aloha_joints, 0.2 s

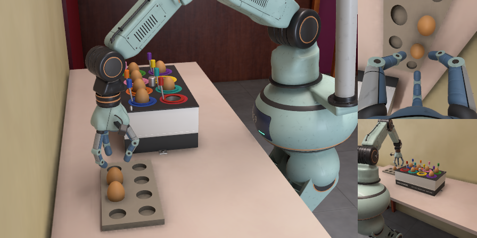R joints -22 49 72 -4 52 38, 557 232 95, 0 -1 -100, 97 -24 0, 53, tips 0 -35 147, 30 18 147, -30 17 146. Torso joints 284. Base. Camera 589 1263 655, -18 -90 -41, -98 20 -1
[-0.387, 0.856, 1.261, -0.072, 0.915, 0.668, 0.38, 0.000, -0.035, 0.147, 0.030, 0.018, 0.147, -0.030, 0.017, 0.146, 0.284, 0.000, 0.000, 0.000]

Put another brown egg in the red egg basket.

[-0.385, 0.864, 1.259, -0.072, 0.908, 0.666, 0.37, 0.000, -0.035, 0.147, 0.030, 0.017, 0.147, -0.030, 0.017, 0.146, 0.284, 0.000, 0.000, 0.000]
